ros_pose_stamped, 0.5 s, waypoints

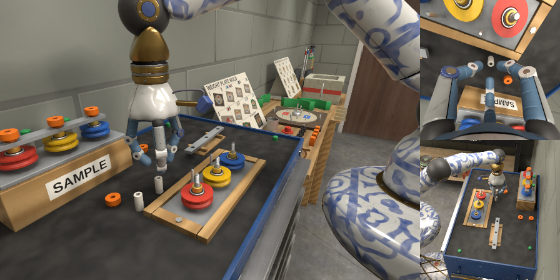R 518 267 71, -1 0 -100, 18 98 0, 30, tips 0 -23 147, 19 11 147, -20 11 146. Base. Camera 234 569 295, 45 -79 -41, -87 -50 1
pose: {position: {x: 0.5179, y: 0.2667, z: 0.0709}, orientation: {x: -0.091, y: -0.996, z: 0.002, w: 0.003}}
gripper: {position: 0.0297}
thumb: {thumb_x: 0.0000, thumb_y: -0.0229, thumb_z: 0.1466}
index: {index_x: 0.0194, index_y: 0.0112, index_z: 0.1468}
middle: {middle_x: -0.0202, middle_y: 0.0114, middle_z: 0.1463}
base: {forward: 0.0000, left: 0.0000, turn_left: 0.000}

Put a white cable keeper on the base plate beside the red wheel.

pose: {position: {x: 0.5209, y: 0.2697, z: 0.0663}, orientation: {x: -0.086, y: -0.996, z: -0.002, w: 0.000}}
gripper: {position: 0.0280}
thumb: {thumb_x: 0.0000, thumb_y: -0.0225, thumb_z: 0.1466}
index: {index_x: 0.0191, index_y: 0.0113, index_z: 0.1464}
middle: {middle_x: -0.0182, middle_y: 0.0104, middle_z: 0.1463}
base: {forward: 0.0000, left: 0.0002, turn_left: 0.000}
